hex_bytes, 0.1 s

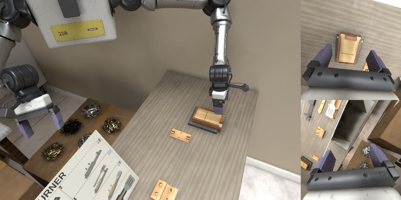R -378 474 379, 21 87 -45, -97 12 -21, 94. L 292 664 632, 21 97 -10, -46 0 -89, 94. Base. Camera 811, -5 69 72, 100 7 0

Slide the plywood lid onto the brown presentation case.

done
